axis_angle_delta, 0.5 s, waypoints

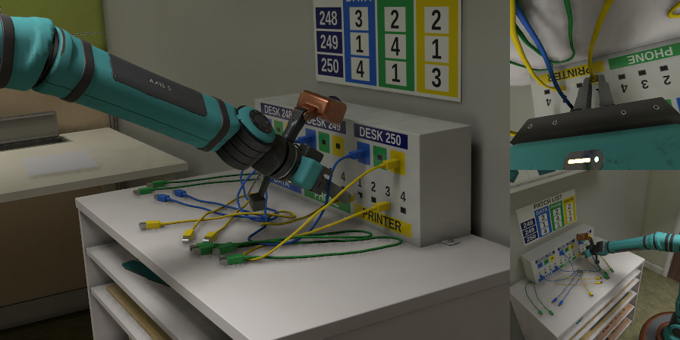R 823 -119 63, 78 -25 -58, 30 95 0, 14. Camera -194 -963 436, 67 70 -24, 71 -70 -6

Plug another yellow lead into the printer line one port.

position: 1.1 -0.4 0.0; rotation: -0.02 0.04 1.00 0.8; gripper: 0.0
